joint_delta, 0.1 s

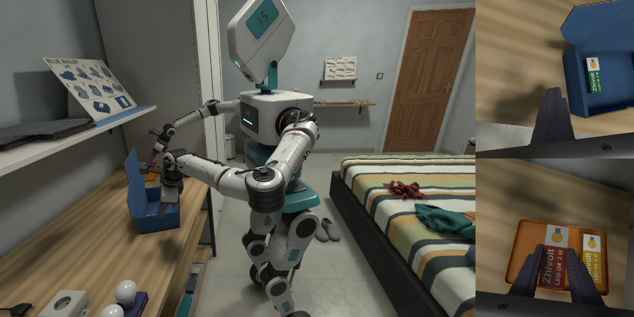R joints 73 70 -93 77 68 -36 32, 606 -539 81, 60 -12 -79, -20 -98 0, 35. L joints 72 45 -78 105 72 -65 59, 530 114 138, 32 -35 -88, -6 -94 34, 0. Torso joints 381. Base. Camera 461 860 616, -27 -89 -37, -95 31 -3

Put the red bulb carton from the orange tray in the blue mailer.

R507539512631413446605497
